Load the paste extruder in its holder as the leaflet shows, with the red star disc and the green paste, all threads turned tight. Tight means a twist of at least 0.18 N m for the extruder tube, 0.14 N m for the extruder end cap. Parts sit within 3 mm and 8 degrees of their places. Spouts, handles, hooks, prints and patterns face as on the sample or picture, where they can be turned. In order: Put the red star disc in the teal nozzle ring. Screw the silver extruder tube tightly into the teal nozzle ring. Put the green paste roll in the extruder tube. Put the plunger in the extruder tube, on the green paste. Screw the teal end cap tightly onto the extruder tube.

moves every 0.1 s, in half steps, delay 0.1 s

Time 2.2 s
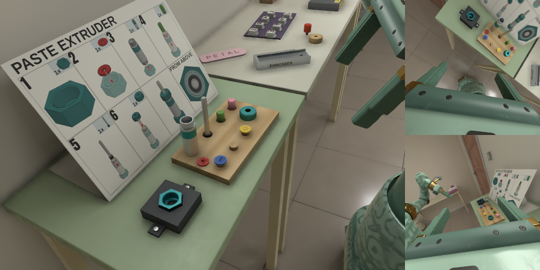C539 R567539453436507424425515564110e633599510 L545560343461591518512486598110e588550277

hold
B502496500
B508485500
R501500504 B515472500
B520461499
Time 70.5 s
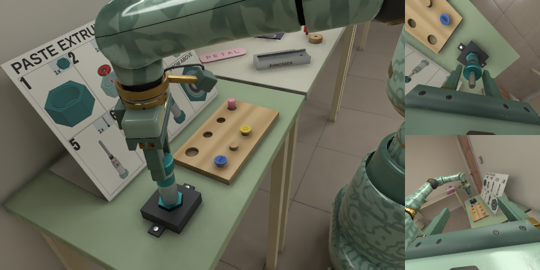C539 R563539483436507424425515565110e629599541 L479593348500600500497500400047e549523337

L502498499500500500500
hold
hold
L500498500500528500500
L500498500500574500500e501506498
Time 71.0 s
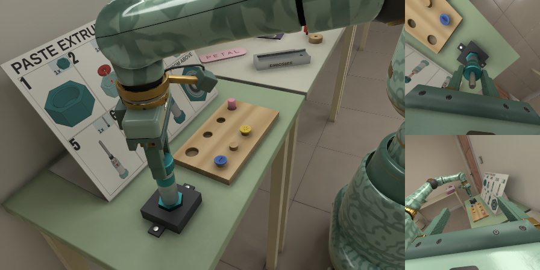C539 R563539483436507424425515565110e629599541 L479593348500600500495500400039e549523336

L502500499498604501500
L502498499499610502500
L500498500498612501500
L500500500498614501500
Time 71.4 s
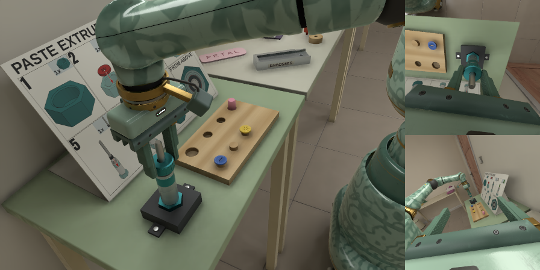C539 R563539483436507424425515565110e629598541 L479593348500600500430500429039e550524336

L500500500498614501500e500502500
L500500500499612502500
L500500500501612502500
L500500500499614502500
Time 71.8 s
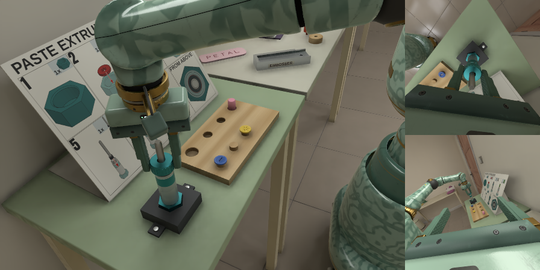C539 R563539483436507424425515565110e629598541 L479593348500600500400500503039e549524337

L500500500499614502500e501500498
L500500500499612502500
L500500500501612502500
L500500500501614502500e501504496
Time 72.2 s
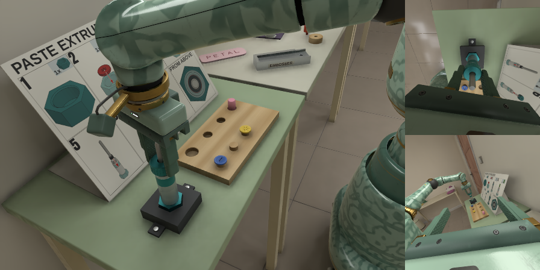C539 R563539483436507424425515565110e629599541 L479593348500600500435500576039e549523337

L500500500501612502500
L500500500501612502500
L500500500501612502500
L500500500501614502500e501504496
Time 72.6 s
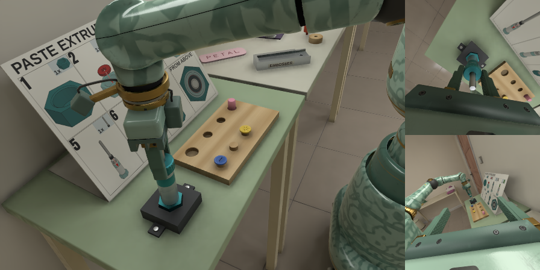C539 R563539483436507424425515565110e629599541 L479593348500600500511500599039e549523337

L500500500500614500500
L500498500500612500500
L500498500500612500500
L502498499500614500500
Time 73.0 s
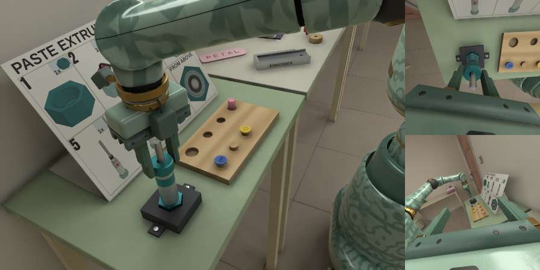C539 R563539483436507424425515565110e629598541 L479594348500600500580500560039e549524337

L502500499499614502500e504504493
L502500499499614502500
L500500500500612500500
L500500500498612501500
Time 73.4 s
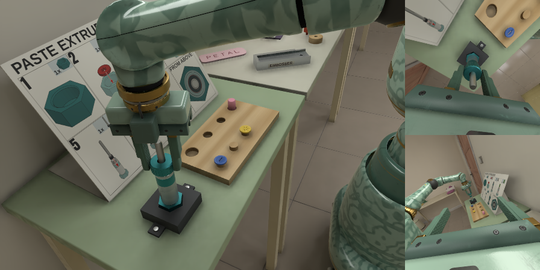C539 R563539483436507424425515565110e629599541 L479594348500600500598500481039e549524336

L500500500499612502500
L500498500501614502500e503504495
L500498500500584500500
L500498500500540500500
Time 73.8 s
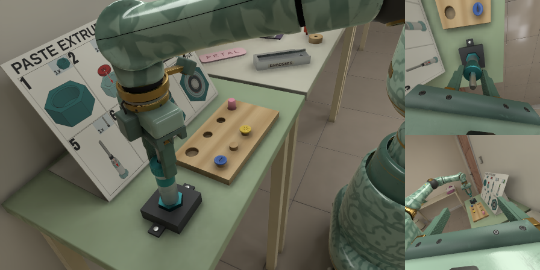C539 R563539483436507424425515565110e629598541 L479594348500600500555500416039e549524337

hold
hold
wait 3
L502498501
hold
